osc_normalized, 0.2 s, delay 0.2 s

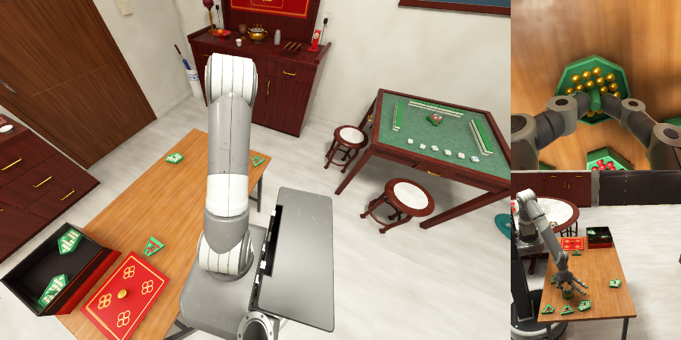R 257 -472 47, 9 -4 -100, 91 -41 10, 7, tips 0 -18 175, 30 124 157, 0 13 178, -30 121 160. Base. Head -76 53. Camera -42 85 812, 15 -58 -80, -97 -25 0

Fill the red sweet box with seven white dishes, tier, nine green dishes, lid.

[0.002, 0.005, 0.129, 0.000, 0.000, 0.000, 1.00, 0.000, 0.000, 0.000, 0.000, 0.000, 0.000, 0.000, 0.000, 0.000, 0.000, 0.000, 0.000, 0.000, 0.000, 0.000, 0.000, 0.000]
